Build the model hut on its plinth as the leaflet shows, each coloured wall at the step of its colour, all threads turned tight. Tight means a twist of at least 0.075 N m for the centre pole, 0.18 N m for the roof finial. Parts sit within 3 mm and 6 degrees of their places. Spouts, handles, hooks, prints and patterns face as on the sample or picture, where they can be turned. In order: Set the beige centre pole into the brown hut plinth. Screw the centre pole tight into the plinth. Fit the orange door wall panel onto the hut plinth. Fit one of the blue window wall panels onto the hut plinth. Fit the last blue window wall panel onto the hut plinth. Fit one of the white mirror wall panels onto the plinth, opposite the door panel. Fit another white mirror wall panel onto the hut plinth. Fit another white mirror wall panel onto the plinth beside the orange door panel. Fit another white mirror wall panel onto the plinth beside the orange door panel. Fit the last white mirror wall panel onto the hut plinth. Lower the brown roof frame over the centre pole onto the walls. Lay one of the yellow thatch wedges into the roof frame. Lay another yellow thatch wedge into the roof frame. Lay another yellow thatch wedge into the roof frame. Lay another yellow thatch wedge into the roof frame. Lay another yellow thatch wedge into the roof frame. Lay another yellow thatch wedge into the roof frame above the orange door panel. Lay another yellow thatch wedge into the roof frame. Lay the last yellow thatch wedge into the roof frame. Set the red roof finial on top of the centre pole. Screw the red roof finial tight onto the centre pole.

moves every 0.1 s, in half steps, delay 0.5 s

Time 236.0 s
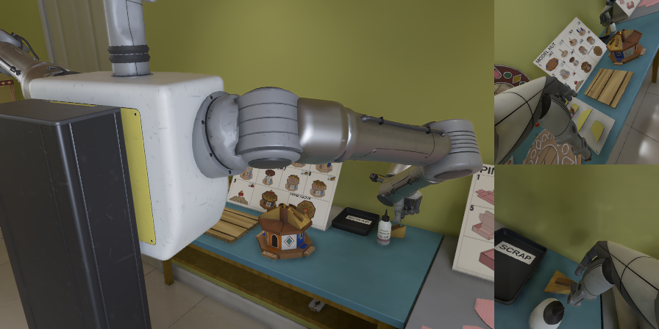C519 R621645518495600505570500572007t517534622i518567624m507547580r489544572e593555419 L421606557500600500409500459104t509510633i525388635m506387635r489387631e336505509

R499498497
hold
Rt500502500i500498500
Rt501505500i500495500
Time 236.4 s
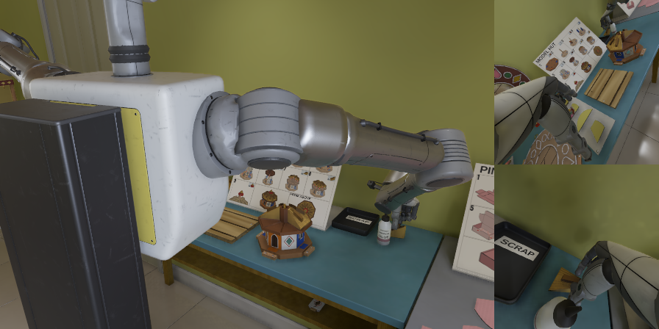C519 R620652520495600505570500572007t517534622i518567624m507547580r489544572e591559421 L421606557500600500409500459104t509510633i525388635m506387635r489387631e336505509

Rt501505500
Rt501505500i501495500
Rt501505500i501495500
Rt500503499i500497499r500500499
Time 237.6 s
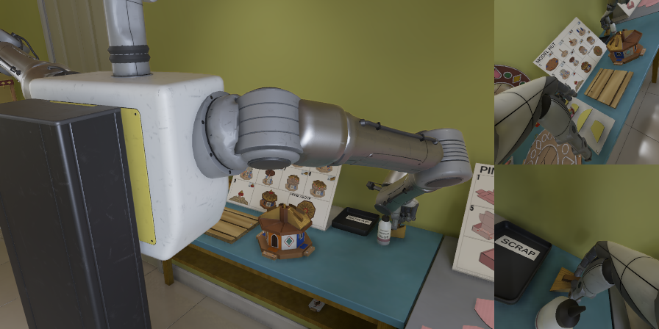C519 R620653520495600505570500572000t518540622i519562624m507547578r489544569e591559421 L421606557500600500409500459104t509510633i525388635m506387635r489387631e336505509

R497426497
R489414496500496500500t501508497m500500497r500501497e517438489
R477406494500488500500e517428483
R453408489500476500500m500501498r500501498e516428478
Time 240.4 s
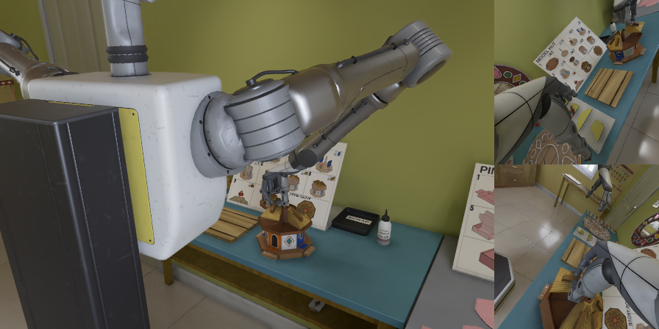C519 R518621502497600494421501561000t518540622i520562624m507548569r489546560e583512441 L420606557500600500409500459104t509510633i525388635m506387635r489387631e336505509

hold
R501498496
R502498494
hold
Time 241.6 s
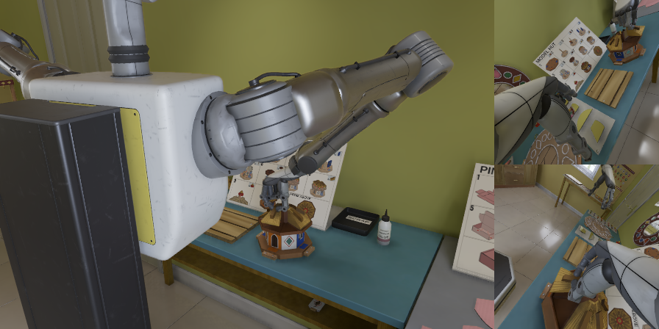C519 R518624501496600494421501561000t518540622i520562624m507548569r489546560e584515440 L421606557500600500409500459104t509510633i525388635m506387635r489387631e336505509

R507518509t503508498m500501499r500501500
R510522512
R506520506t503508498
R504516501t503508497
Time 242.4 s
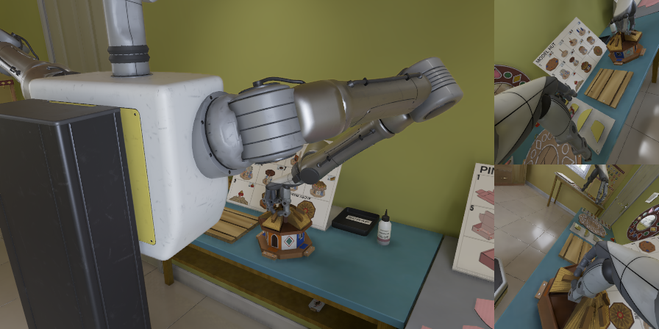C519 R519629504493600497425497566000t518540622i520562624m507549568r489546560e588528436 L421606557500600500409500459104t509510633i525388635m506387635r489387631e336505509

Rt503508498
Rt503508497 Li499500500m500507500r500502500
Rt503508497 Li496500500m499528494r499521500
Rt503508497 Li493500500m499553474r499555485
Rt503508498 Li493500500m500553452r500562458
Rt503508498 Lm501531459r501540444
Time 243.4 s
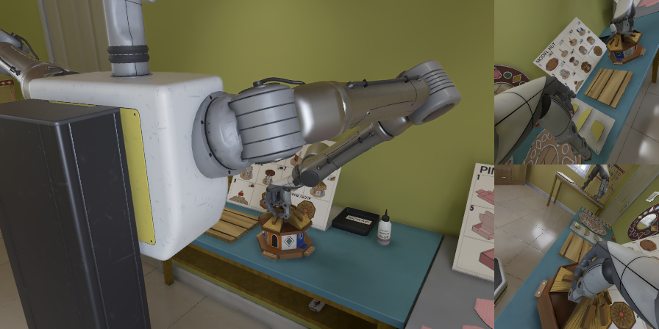C519 R519631505493600497425497566000t518540622i520562624m507549568r489547560e588529436 L421606557500600500409500459083t509510633i519388635m505434618r487431623e336505509

Rt504508498 Lm500500498
Rt504508498
Rt504508498
Rt504508497
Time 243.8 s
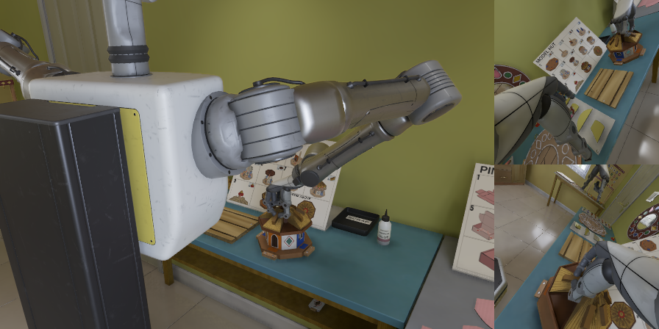C519 R519631505493600497425497566000t518540622i520562624m507549568r489547560e588529436 L421606557500600500409500459073t509510633i516388634m507453585r489457573e336505509

Rt504508497
Rt504508497
Rt504508498
Rt504508498
Rt504508498
Rt504508497
Rt504508497
Rt504508497
Rt504508498
Rt504508498
Rt504508498
Rt504508497
Rt504508497
Rt504508497
Rt504508498
Rt504506498i501493496
Rt501502499i500497499
Rt500499500i500500501
Ri500501500
hold
Rt500499500i500501500
Rt500497500i500503500
Rt499494500i499506500m500499503r500499503
Rt499493500i499506500m500499506r500498506
Rt499494500i498504500m500500506r500497507
Rt499496501m500500507r500498506
Rm500499507r500499505
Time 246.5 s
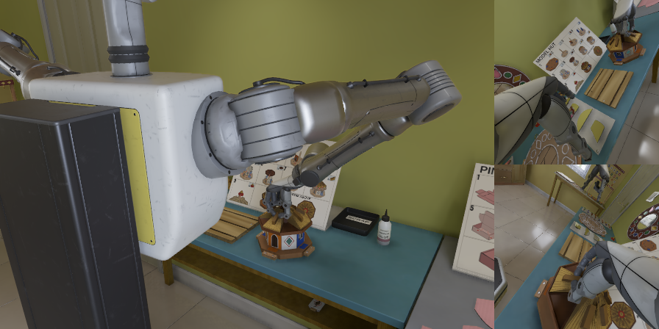C519 R519631505493600497425497566002t518539622i520564624m507549568r489547560e588529436 L421606557500600500409500459073t509510633i516388634m507453580r490457572e336505509

R501498496t500503500i500497499m500499504r500500502 L501496498
R501484498t500506499i501494498m500500498r500501498 L501488498
R503464499t500506499i501494498m500500496r500500497 L501476496
R508444495500502500500t500499500i500501501m500500502r500500502 L501462496
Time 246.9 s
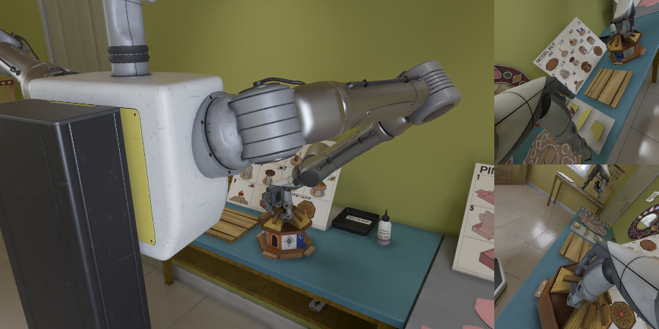C519 R519631505493600497425497566010t517532622i519570624m507548573r489544566e588529436 L421606557500600500409500459073t509510633i516388634m507453580r490457572e336505509

R519430488500506500500 L499454496e488500485
R552436474501514498500m500500502 L499456496e486502484
R584452460501522498500m500500501 L499468496e493498491
R602464454501526498500 L505480498
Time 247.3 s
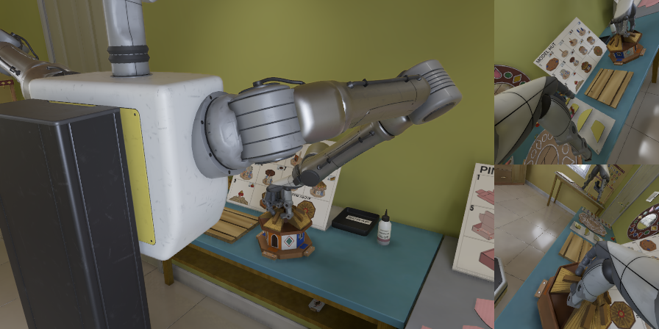C519 R520630505493600497425497566007t517534622i518567623m507547578r489544569e588528436 L421605557500600500409500459073t509510633i516388634m507453580r490457572e336504509

R604470453501528498500
R602472454499528497500
R602470454499528497500 L499500497
R602470454499528497500
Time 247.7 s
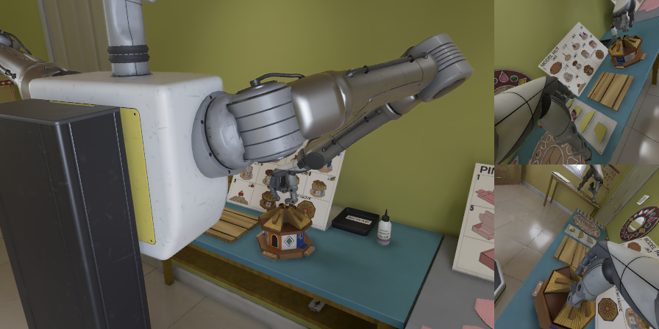C519 R525617503494600498429497570008t517533622i518568624m507547579r489544571e590516430 L420597557500600500409500459073t509510633i516388634m507453580r490457572e333504505

R602470454499528496500
R602470454499528496500e497476425
R604470454499528497500e497490425
R604470454499528497500e494492428
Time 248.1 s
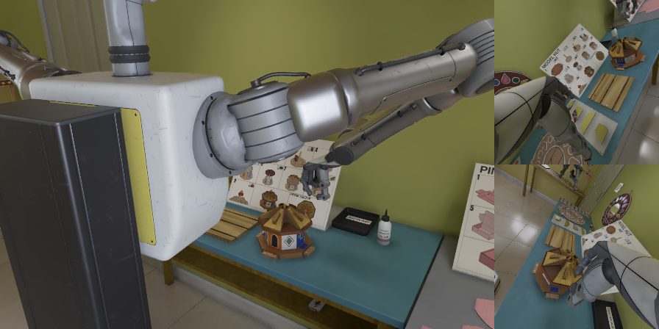C519 R545611494495600500442497582008t517533622i518568624m507547580r489544571e597510408 L421595557500600500409500459073t509510633i516388634m507453580r490457572e332503504

R604470454498526495500
R598470457498526495500
R588472462499524497500
R568480469499518497500
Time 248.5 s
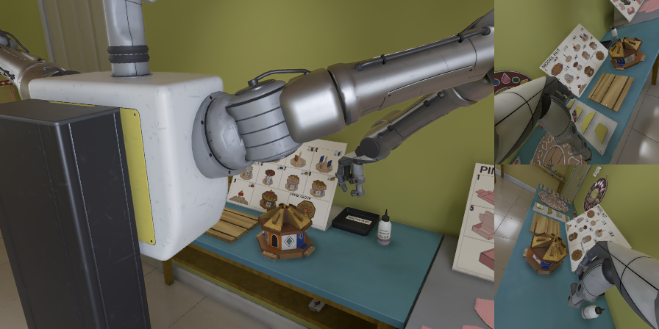C519 R570604484497600501463498593008t517533622i518568624m507547580r489544571e597504389 L421595557500600500409500459073t509510633i516388634m507453580r490457572e332504504

R548486479499512497500
R523492489499506497500
hold
hold
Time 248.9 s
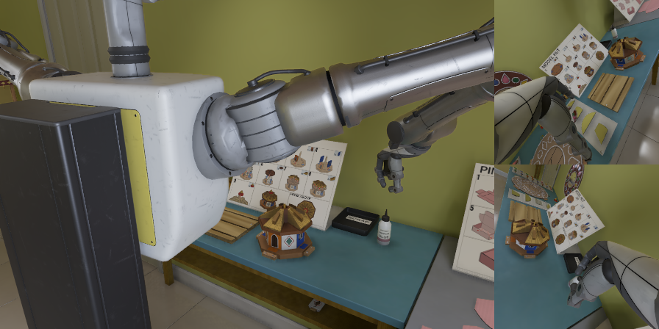C519 R592598474499600501483499598008t517533622i518568624m507547580r489544571e595502374 L421595557500600500409500459073t509510633i516388634m507453580r490457572e332504504

R498498499
hold
hold
hold
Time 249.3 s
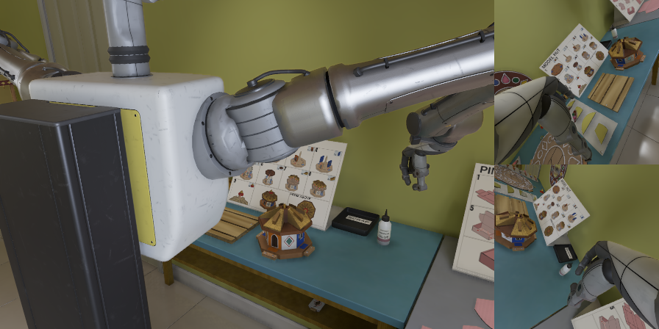C519 R603595470499600500492499600008t517533622i518568624m507547580r489544571e594502368 L421595557500600500409500459073t509510633i516388634m507453580r490457572e332504504

R498504499 L499504497
R498514499e501512509 L499516497e502516505
R499526497e500526506 L498528499e503532503
R499536497e501540504 L498536499e501542503
R499546497e502544507 L499544497e504540506
R499550497e503544510 L499550497e507540509
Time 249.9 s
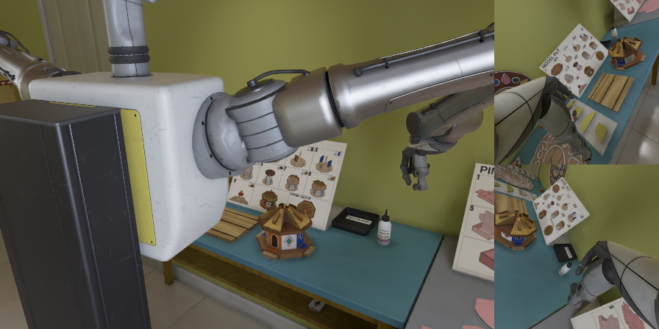C519 R604595470500600500493500600008t517533622i518568624m507547580r489544571e594502368 L421595557500600500409500459073t509510633i516388634m507453580r490457572e332504504

R499546497e502544507 L501544498e506542506
R498542499e501544504 L499542497e503542503
R498540499e501544504 L499542497e503544503
R499540497e501544504 L499542497e503544503
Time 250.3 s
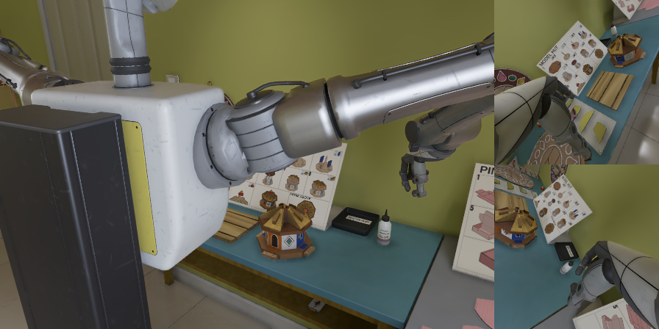C519 R604600470500600500493500600008t517533622i518568624m507547580r489544571e594507369 L421601557500600500409500459073t509510633i516388634m507453580r490457572e332509504

R499544497e502546505 L499544497e502544505
R499540497e501542504 L501538498e503540503
R498540499e501542504 L499540497e503540503
R498542499e501544504 L498542499e503542503
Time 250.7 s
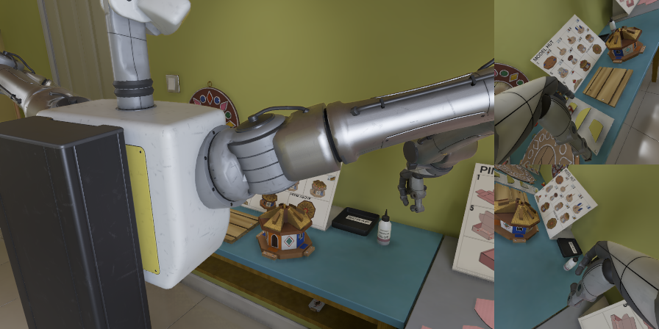C519 R604611470500600500493500600008t517533622i518568624m507547580r489544571e594516369 L421611557500600500409500459073t509510633i516388634m507453580r490457572e333518505

R499542497e501544504 L498542499e503544503
R499542497e501544504 L501542498e503544503
R498542499e501546504 L499544497e503546503
R498542499e501546504 L499542497e503546503
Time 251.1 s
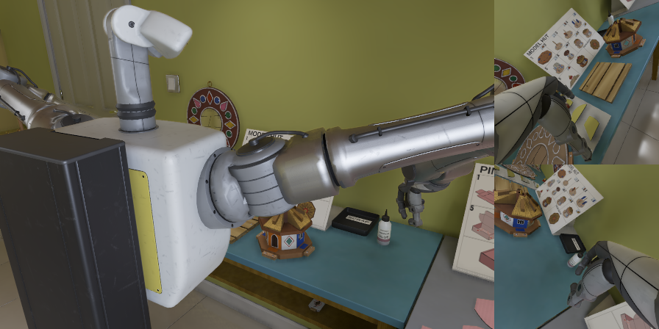C519 R604620470500600500493500600008t517533622i518568624m507547580r489544571e595526369 L421621556500600500409500459073t509510633i516388634m507453580r490457572e333528505

R499544497e502546505 L499544497e503546503
R499542497e501544504 L501540498e503542503
R501538498e501542503 L500538500e503542503
R500532500e499540502 L498532499e500540500
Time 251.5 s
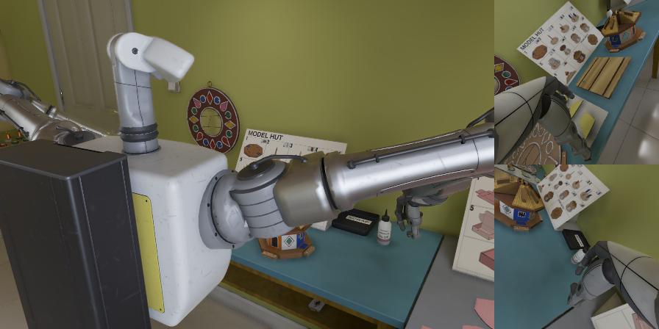C519 R604629470500600500493500600008t517533622i518568624m507547580r489544571e594535369 L421629557500600500409500459073t509510633i516388634m507453580r490457572e333537505

R498524499e500532500 L499524497e499534497
Re499518502 L499512497e502520501
R499502497
hold
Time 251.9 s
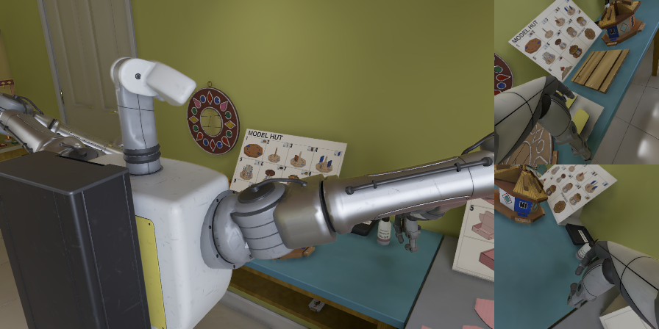C519 R603640470500600500493500600008t517533622i518568624m507547580r489544571e594545369 L421640556500600500409500459073t509510633i516388634m507453580r490457572e333547505

hold
hold
hold
hold
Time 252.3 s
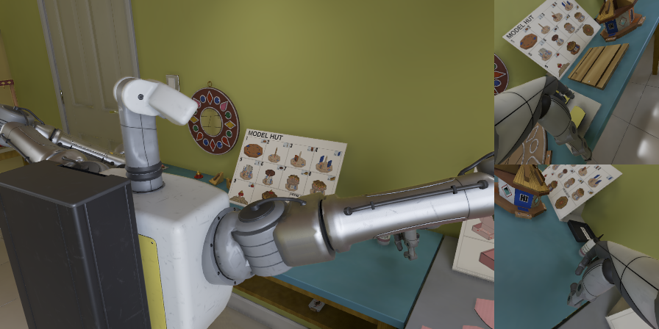C519 R603645470500600500493500600008t517533622i518568624m507547580r489544571e594552369 L421645556500600500409500459073t509510633i516388634m507453580r490457572e332554504

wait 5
L505498510498494499500t501496501i500507502
L510498525496486499500t501493501i500510502
L516500538495478496500t502491501i500512501
L518500549495472496500t502490500i500511500
L521500559493466495500t502491500i500509497
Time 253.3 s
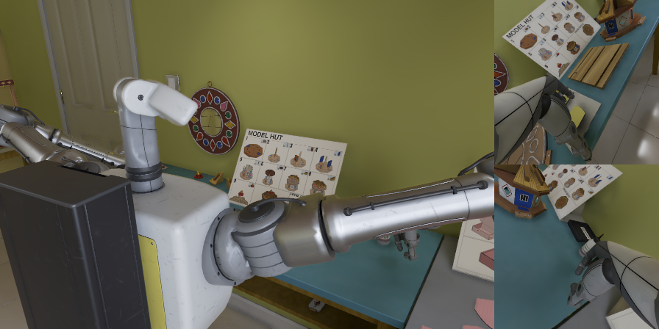C519 R604645470500600500493500600008t517533622i518568624m507547580r489544571e594552369 L421645557500600500409500459073t509510633i516388634m507453580r490457572e332554504

L525500566492462493500t502491497i500509493
L527502572493460491500t502491494i500509491
L528500576495458492500t502491491i500509491
L527500578495456490500t502491491i500509495
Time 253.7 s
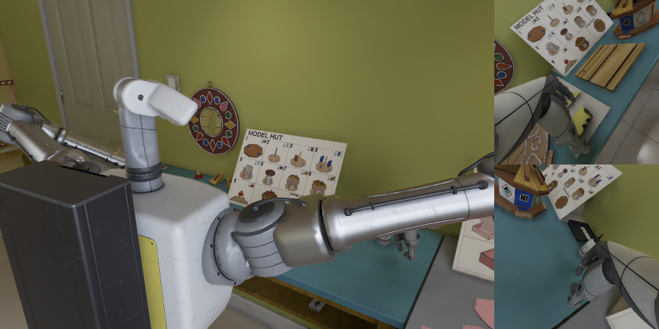C519 R604645470500600500493500600008t517533622i518568624m507547580r489544571e594552369 L423645561501600497413500451061t510503634i516399636m507453580r490457572e335554508

L530500577495456490500t502490494i501509498
L528500576495456490500t502491497i501510499
L528500576498456489500t501493499i500506499
L528502576498456489500i501505500
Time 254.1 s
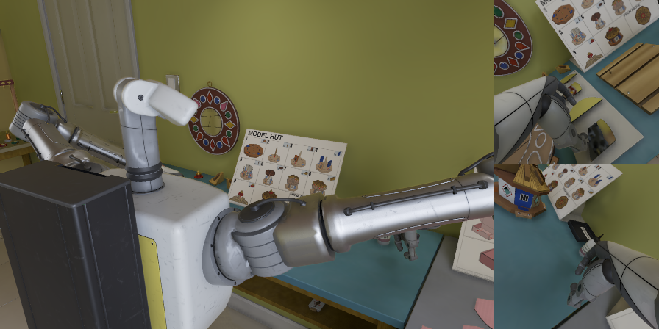C519 R604645470500600500493500600008t517533622i518568624m507547580r489544571e594552369 L429646577508599491432499427038t513488630i517414627m507453580r490457572e343555516

L528502576498456489500t501496500i501504500
L528500576500456487500i500503500
L529500574502456488500t501496500
L529500574502456488500t500499500
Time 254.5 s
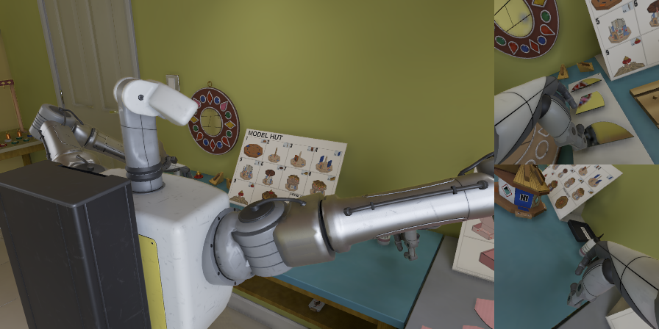C519 R604645470500600500493500600008t517533622i518568624m507547580r489544571e594552369 L436646594519598490459499409020t515476622i517426624m507453580r490457572e352559524

L529502574502454488500t500496499i501505498m500500499r500500499e567530533
L529500574504454489500t500499500i500501500m500499500
L529500572506456489500t500499500i500501500m500500501
L527502567505458491500t500494499i500505499m500500498r500500498
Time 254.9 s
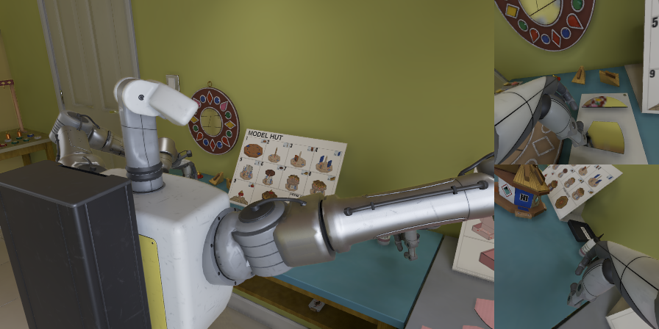C519 R604645470500600500493500600008t517533622i518568624m507547580r489544571e594552369 L443647611529595496490499401014t516472622i518430623m507453580r490457572e361565532

L526500565505460491500t500501500i500499500m500500501r499500500
L524500558505464491500t500500501m500500501r500500501
L520500550506470494500e576528513
L514500537506476496500
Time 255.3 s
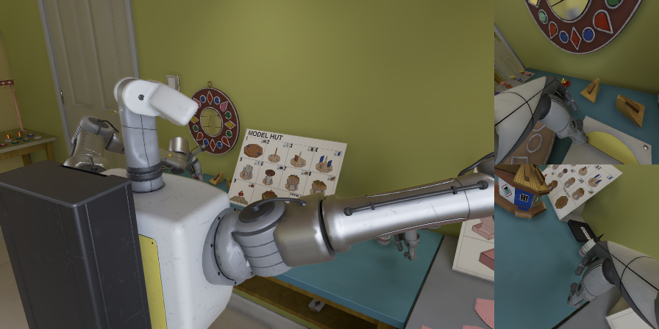C519 R604645470500600500493500600008t517533622i518568624m507547580r489544571e594552369 L449647626537593506519499402010t517469622i518433623m507453580r490457571e374571538

L510498525505482498500
L504498512503490499500
hold
hold
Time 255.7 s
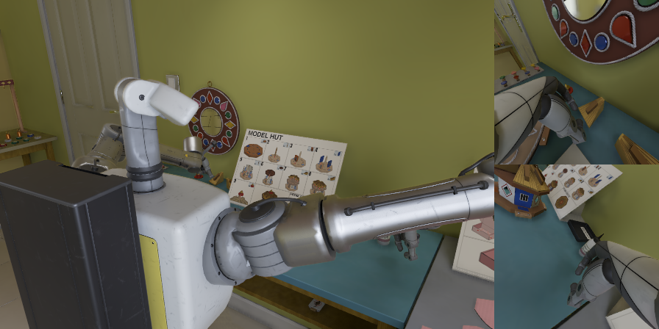C519 R604645470500600500493500600008t517533622i518568624m507547580r489544571e594552368 L456648642540589521548499412010t517468622i518431623m507453580r489457571e389579543

hold
L500508500
L506520502502500501500
L509526503
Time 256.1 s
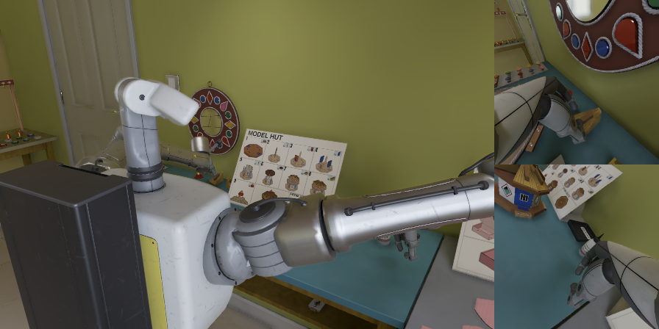C519 R604645470500600500493500600008t517533622i518568624m507547580r489544571e594552368 L458648647539588527557500418010t517468623i518431623m507453581r490457571e398582544

L509524503
L508518503
L506512502
hold
L499500497
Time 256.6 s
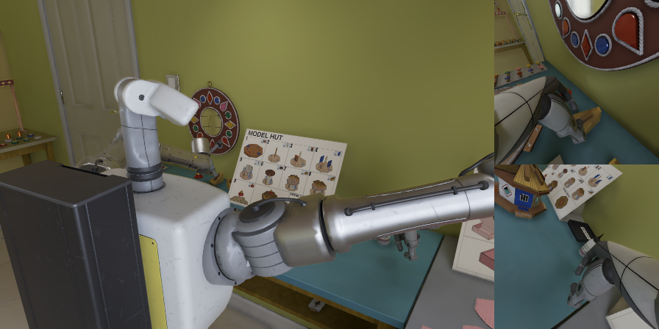C519 R604645470500600500493500600008t517533622i518568624m507547580r489544571e594552368 L459650647538588527557500418010t517468623i518431623m507453581r490457571e399584544

hold
hold
Lt501498500i500501501
Lt501494500i500504501
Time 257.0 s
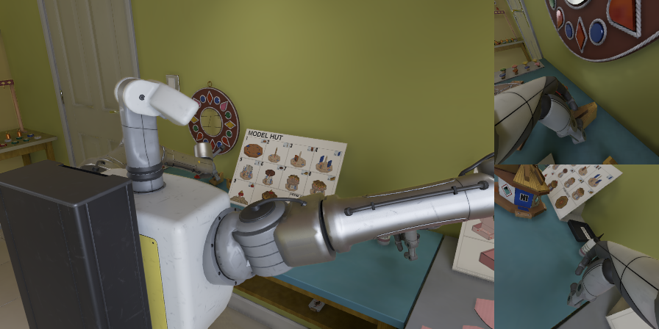C519 R604645470500600500493500600008t517533622i518568624m507547580r489544571e594552368 L461655649538588527557501418010t517468623i518431623m507453581r490457571e403587544

Li500505500
Lt501494500i501505500
Lt501494500i501506500
Lt501494500
Lt500498499i500502499m500500499
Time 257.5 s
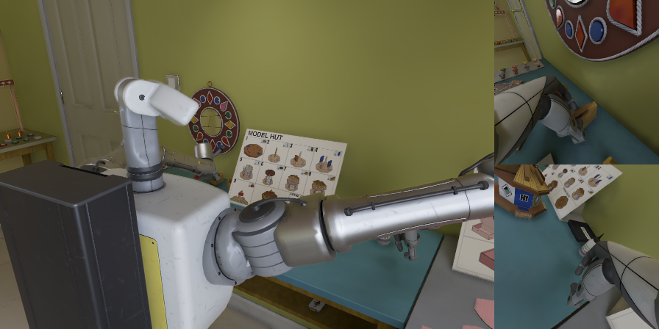C519 R604645470500600500493500600008t517533622i518568624m507547580r489544571e594552368 L461655649538588528557501418008t517467623i518431624m507453581r490457571e403588544

Lt501495497i501505496m500500497r500500498
Lt501491496i502509495m500500496r500500497
Lt501491497r500500497
Lt501491497m500500497r500500497
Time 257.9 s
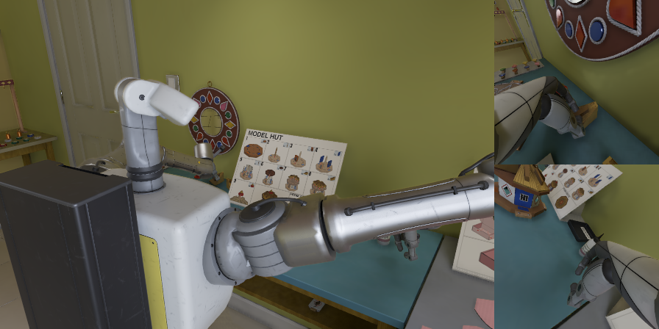C519 R604645470500600500493500600008t517533622i518568624m507547580r489544571e594552368 L461655649538588528557501418000t518461623i519436624m507453580r490457571e403588544

Lt501492497m500500497r500500497
Lt501492497m500500497r500500497
Lt501492497m500500497r500500497
L498494499
L498480499t501492497m500500497r500499497
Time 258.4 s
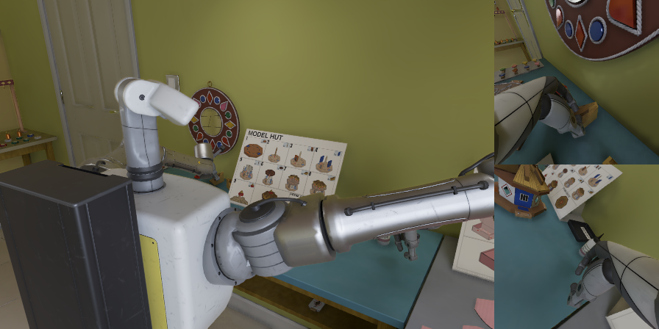C519 R604645470500600500493500600008t517533622i518568624m507547580r489544571e594552368 L461655649538588528557501418000t518459622i520437624m507453577r490457569e403588544

L499462496
L500438487t501492497m500499497e490458498
L504418476500502500500t501492497r499499498
L512408453500504500500
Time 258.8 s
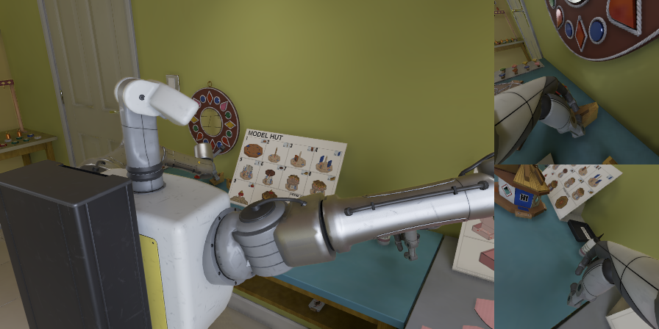C519 R604645470500600500493500600008t517533622i518568624m507547580r489544571e594552368 L461655649538588528557501418000t518459622i520437624m507453573r490457565e403588544

L519412435498506499500
L523414423498508499500t501492497m500499499r500498500e463440491
L525418418498510499500e466440488
L527420414498510499500e471448487
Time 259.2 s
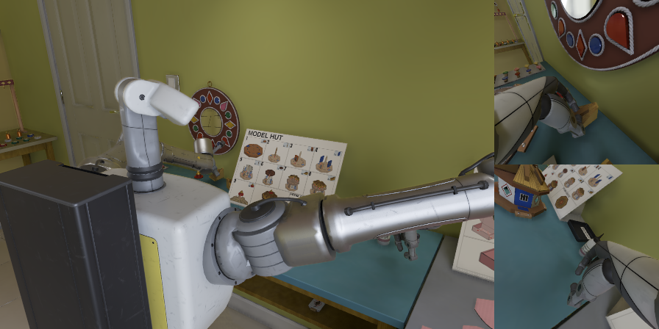C519 R604645470500600500493500600008t517533622i518568624m507547580r489544571e594552368 L461648648538588528557501418000t518459622i520437624m507453570r490456562e401582544

L527424412497510501500e474450484
L529434406497510501500
L532448399498510499500
L536470394498510499500
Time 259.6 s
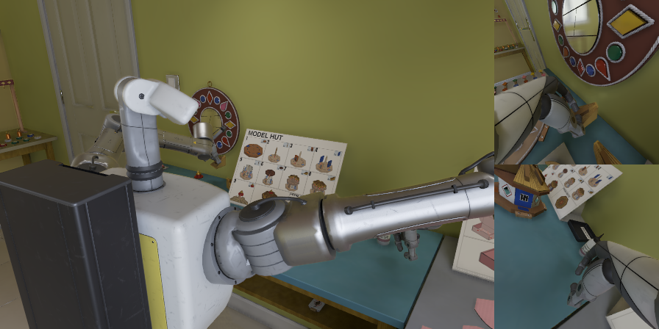C519 R604645470500600500493500600008t517533622i518568624m507547580r489544571e594551369 L464631638540588527555501416000t518459622i520437624m507452568r489455560e392569542

L535488391497512501500e498482495
L538498388497512501500e503484497
L536502388498512499500e509490499
L536504388498512499500e515494501
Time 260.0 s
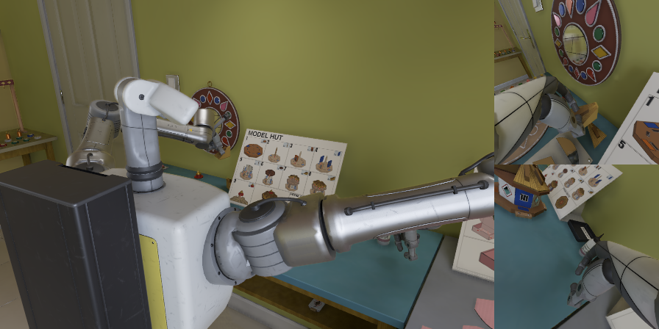C519 R604645470500600500493500600008t517533622i518568624m507547580r489544571e594552369 L471613617541588524548501412000t518459622i520437624m507451568r489453561e384558539

L536504388497512501500e520494503
L539504386497512501500e530494505
L539506386498512499500e538494505
L536506388498512499500e543492505
